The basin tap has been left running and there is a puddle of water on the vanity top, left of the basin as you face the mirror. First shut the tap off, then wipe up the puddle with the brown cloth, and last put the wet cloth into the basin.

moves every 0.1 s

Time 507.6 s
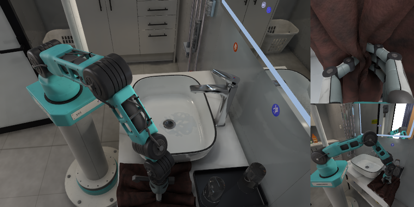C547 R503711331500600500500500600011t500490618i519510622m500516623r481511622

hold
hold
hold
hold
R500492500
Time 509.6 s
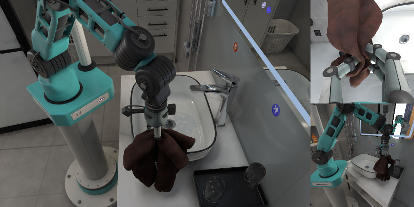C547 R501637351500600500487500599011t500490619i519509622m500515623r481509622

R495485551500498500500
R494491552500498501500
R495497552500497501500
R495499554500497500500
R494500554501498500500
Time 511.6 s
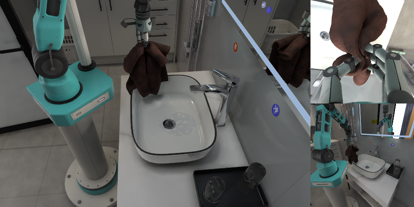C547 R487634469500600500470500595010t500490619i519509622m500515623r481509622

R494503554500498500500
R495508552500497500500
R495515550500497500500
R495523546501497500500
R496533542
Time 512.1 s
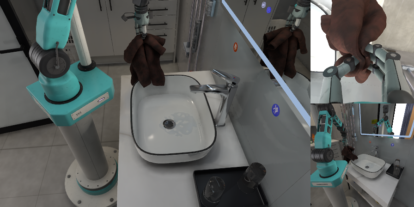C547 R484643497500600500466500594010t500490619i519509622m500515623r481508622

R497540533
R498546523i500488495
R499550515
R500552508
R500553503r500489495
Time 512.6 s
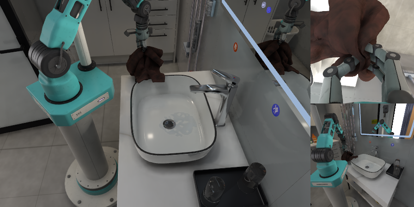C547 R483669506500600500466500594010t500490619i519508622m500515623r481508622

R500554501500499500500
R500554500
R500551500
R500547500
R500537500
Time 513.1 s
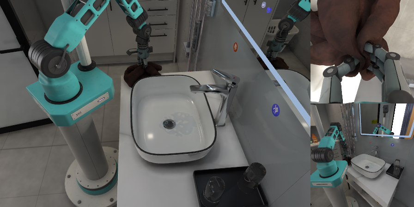C547 R483697507500600500466500594010t500490619i519508622m500515623r481508622

R500528500
R501520500
R500515500
R500508500
hold
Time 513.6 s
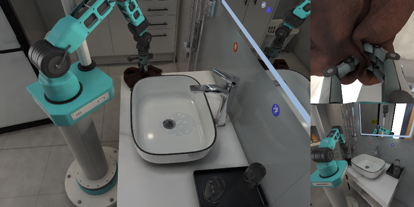C547 R483706507500600500465500594010t500490619i519508622m500515623r481508622

hold
R499501499
R495501495
R490501491
R484501487
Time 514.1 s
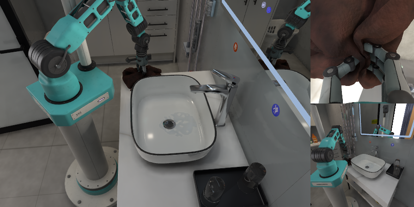C547 R480706504500600500466500594010t500490619i519508622m500515623r481508622

R479501484
R480501479
R486502474
R498502472
R509501472
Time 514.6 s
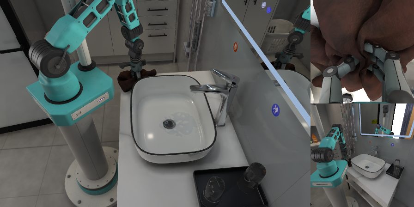C547 R474706491500600500465500594010t500490619i519508622m500515623r481508622

R518501477
R524501484
R528501492
R530501498
R530502505
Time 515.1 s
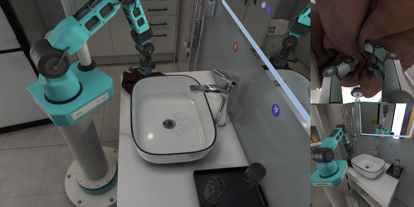C547 R488707485500600500466500594010t500490619i519508622m500515623r481508622

R528502512
R523501519
R516501524
R505502527
R495502528
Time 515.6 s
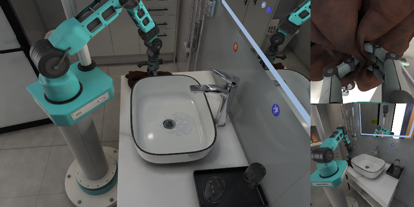C547 R496708497500600500465500594010t500490619i519508622m500515623r481508622

R484502524
R476502519
R472502511
R470503504
R470503496
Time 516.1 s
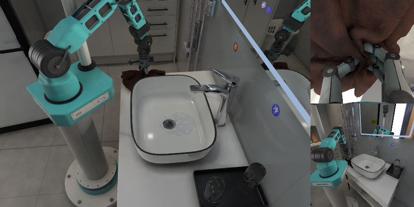C547 R482709504500600500465500594010t500490619i519508622m500515623r481508622

R472503490
R476502483
R482502478
R492502473
R502501471
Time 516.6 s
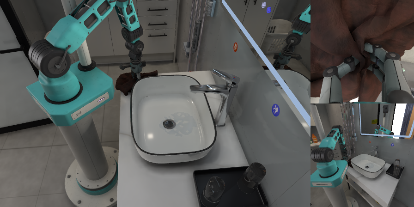C547 R473710492500600500465500594010t500490619i519508622m500515623r481508622

R513501474
R521502479
R526502487
R530501494
R531501502
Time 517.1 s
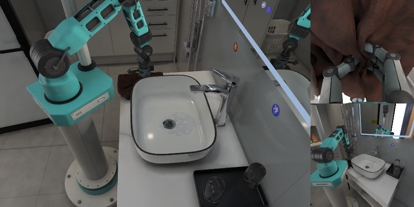C547 R486710485500600500466500594010t500490619i519508622m500515623r481508622

R530502508
R526502516
R522501521
R514501522
R506502518
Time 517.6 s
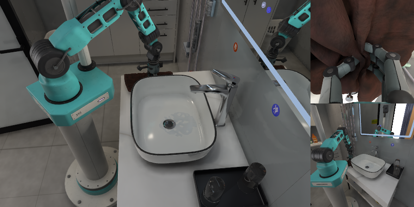C547 R497710494500600500465500594010t500490619i519508622m500515623r481508622

R502502511
hold
hold
R500501502
R500500500500500500500
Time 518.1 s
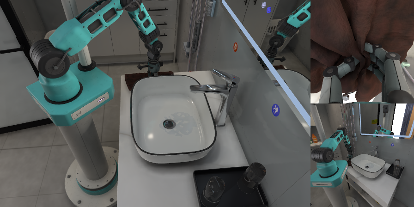C547 R497711495500600500466500594010t500490619i519508622m500515623r481508622

R500495500
R500487502
R500473503
R500460502
R499452500
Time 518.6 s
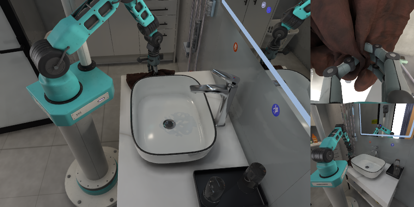C547 R497697496500600500466500594010t500490619i519508622m500515623r481508622

R499448500
R500446500
R500446500
R500446498
R501446496
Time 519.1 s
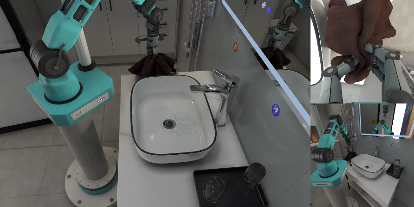C547 R497667495500600500466500594010t500490619i519508622m500515623r481508622

R501448491
R502450484
R504455475
R505461466
R506469458
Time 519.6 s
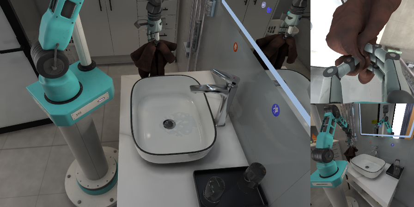C547 R499642482500600500466500594010t500490619i519508622m500515623r481508622

R507479453
R507487449
R508493448
R508498447
R508503448
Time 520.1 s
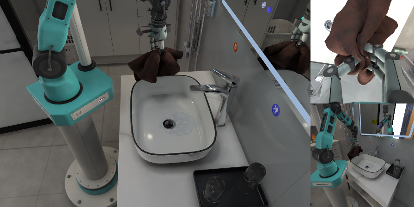C547 R504637453500600500466500594010t500490619i519508622m500515623r481508622

R509508449
R510513450
R509521452
R509529457
R510537464
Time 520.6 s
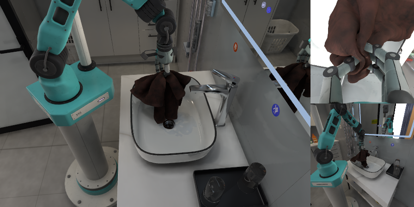C547 R509649428500600500466500594010t500490619i519508622m500515623r481508622

R509543472
R508548479
R508551486
R507552493
R506553498
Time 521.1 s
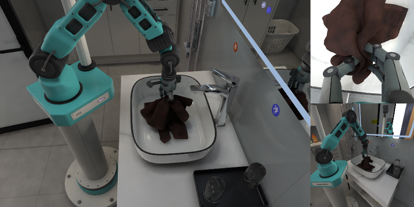C547 R513676419500600500466500594010t500490619i519508622m500515623r481508622

R506550500
R505549500
R504540500t500515492i500493497m500486495r500493497
R503528500t500499500i500507500m500501499r500507500
R502515501t500480503i500522501m500515500r500519501
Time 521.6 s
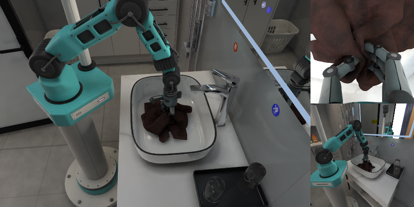C547 R516697419500600500466500594014t500489619i519512622m500517624r481513622

R500506501t500474503i500521501m500519499r500520501
R500501500t500472502i500522500m500519499r500523500
Rt500477500i500512500m500510499r500513500
Rt500482499i500506500m500503500
Ri500501500r500501500
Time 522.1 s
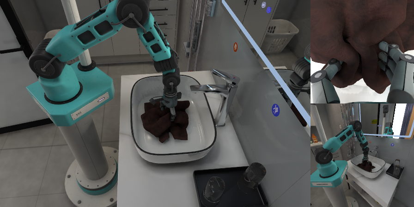C547 R516698419500600500466500594063t500458621i519535623m500535623r481535623

Rt500494499
R500497500t500495500i500501501m500501501r500501501
R499489500t500492502i500511502m500511502r500511502
R499478500t500487502i500521501m500521501r500520501
R498468500t500485501i500522500m500522500r500522500
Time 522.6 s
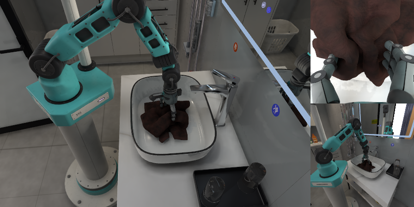C547 R515691419500600500466500594089t500445623i519549625m500549625r481549625

R497460500t500490500
R497454500t500494499i500510498m500510498r500510498
R497452500t500496499
R497451500t500497499
R497453500
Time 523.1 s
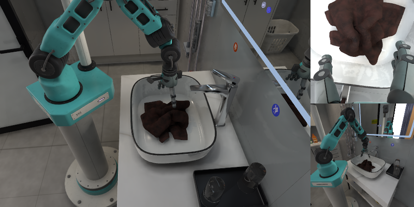C547 R514665419501600500466501594106t500436622i519562623m500563623r481562623

R498457500
R498465500
R499475500
R500484500
hold
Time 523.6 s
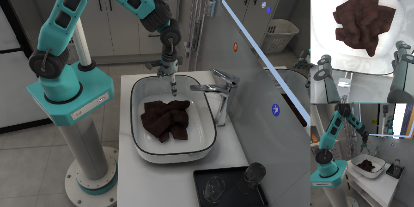C547 R513650419500600500466501594106t500435621i519563623m500563623r481562623

hold
hold
R500500500
hold
hold
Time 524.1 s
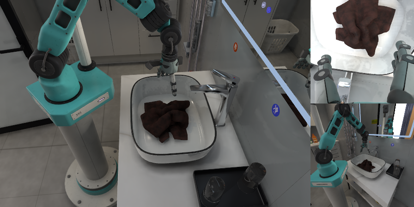C547 R513650419500600500466500594106t500435621i519563623m500563623r481562623

hold
hold
hold
hold
hold
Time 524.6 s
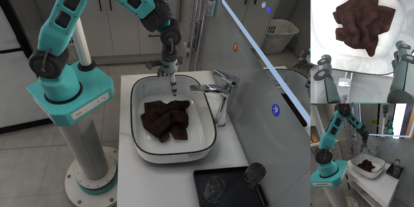C547 R513650419500600500466500594106t500435621i519563623m500563623r481562623

hold
hold
hold
hold
hold
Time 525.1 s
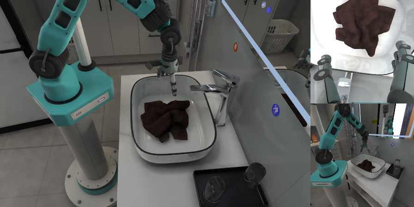C547 R513650419500600500466500594106t500435621i519563623m500563623r481562623

done
